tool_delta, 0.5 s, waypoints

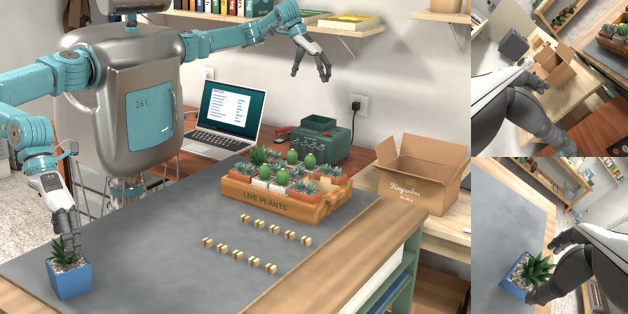R -335 566 974, 0 100 0, 55 0 -83, 84, tips 15 -3 125, 21 96 126, 5 96 126. L 244 431 1802, 0 100 0, -80 0 60, 96, tips 15 12 123, 21 -106 124, 4 -106 125. Base. Camera 695, 0 37 93, 100 -1 0

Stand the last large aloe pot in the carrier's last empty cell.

R500501550500500500500t500500500i500500500m500500500 L500500500 B500500500
